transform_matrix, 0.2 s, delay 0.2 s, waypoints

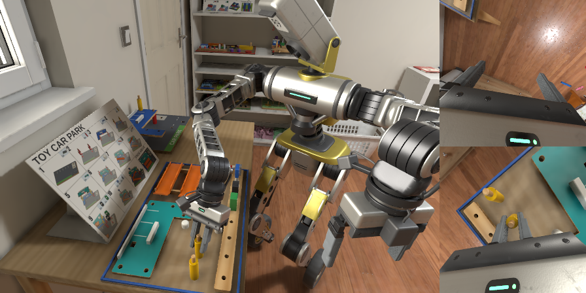R 604 22 50, 37 7 -93, 18 -98 -1, 21. L 531 348 240, 0 0 -100, -75 66 0, 110. Base. Camera 901 355 613, -64 -57 -51, -67 74 2
right matrix: 0.912 0.182 0.367 0.604 0.166 -0.983 0.074 0.022 0.374 -0.006 -0.927 0.050; gripper: 0.021
left matrix: -0.657 -0.754 0.002 0.531 -0.754 0.657 -0.004 0.348 0.002 -0.004 -1.000 0.240; gripper: 0.110
base: 0.000 0.000 0.000

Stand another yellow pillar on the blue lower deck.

right matrix: 0.912 0.172 0.373 0.602 0.158 -0.985 0.068 0.019 0.379 -0.003 -0.925 0.059; gripper: 0.000
left matrix: -0.666 -0.746 0.000 0.531 -0.746 0.666 0.000 0.347 0.000 -0.001 -1.000 0.240
